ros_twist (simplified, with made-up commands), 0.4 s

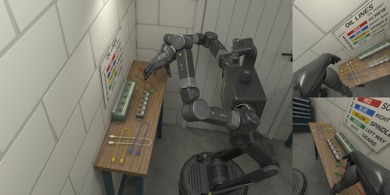R 442 -326 150, -17 26 -95, 84 55 -1, 72, tips 15 -12 123, 15 105 124, 6 43 75, -10 40 66, -21 39 60. L 468 74 440, 0 0 -100, -100 0 0, 96, tips 15 12 123, 21 -106 124, 4 -106 125, -13 -107 122, -28 -104 102. Base. Camera 475 1147 1296, 4 -73 -69, -100 -5 0

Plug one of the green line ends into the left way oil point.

right_twist: {linear: {x: -0.030, y: 0.002, z: -0.001}, angular: {x: 0.13, y: 0.15, z: -0.01}}
right_gripper: {position: 0.072}
right_thumb: {thumb_x: 0.000, thumb_y: 0.000, thumb_z: 0.000}
right_index: {index_x: 0.000, index_y: 0.000, index_z: 0.000}
right_middle: {middle_x: 0.000, middle_y: 0.000, middle_z: 0.000}
right_ring: {ring_x: 0.000, ring_y: 0.000, ring_z: 0.000}
right_little: {little_x: 0.000, little_y: 0.000, little_z: 0.000}
left_twist: {linear: {x: 0.000, y: 0.000, z: 0.000}, angular: {x: 0.00, y: 0.00, z: 0.00}}
left_gripper: {position: 0.096}
left_thumb: {thumb_x: 0.000, thumb_y: 0.000, thumb_z: 0.000}
left_index: {index_x: 0.000, index_y: 0.000, index_z: 0.000}
left_middle: {middle_x: 0.000, middle_y: 0.000, middle_z: 0.000}
left_ring: {ring_x: 0.000, ring_y: 0.000, ring_z: 0.000}
left_little: {little_x: 0.000, little_y: 0.000, little_z: 0.000}
cmd_vel: {linear: {x: 0.000, y: 0.000}, angular: {z: 0.000}}
